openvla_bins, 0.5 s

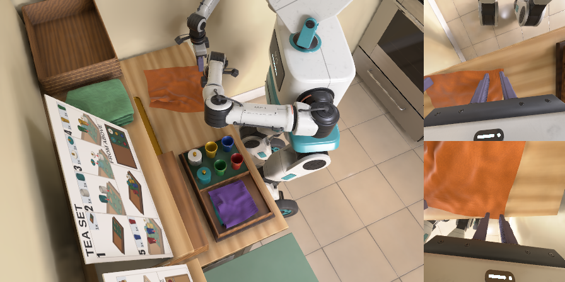R -54 -352 1582, 3 48 88, -22 -85 47, 28. L -18 -170 1477, -14 51 85, 22 85 -47, 30. Base. Camera 1230, 3 -49 -87

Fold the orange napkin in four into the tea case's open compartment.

128 132 136 127 128 130 56 127 132 136 128 130 127 60 128 128 128
